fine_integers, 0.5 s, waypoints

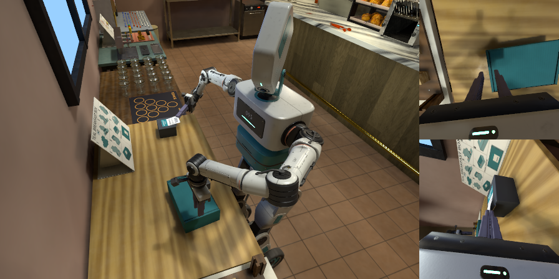R 265 -601 88, 81 56 -17, -14 -10 -99, 0. L 451 144 140, 0 0 -100, -3 -100 0, 31. Base. Camera 681 703 1008, -34 -69 -64, -90 44 0
26459,-60111,8848,-15915,8347,-6994,0,45136,14420,13995,-31410,510,-70,3123,0,0,0

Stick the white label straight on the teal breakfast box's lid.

26561,-60096,11615,-15924,8324,-6957,0,45147,14421,13985,-31411,510,-67,3123,4,3,1
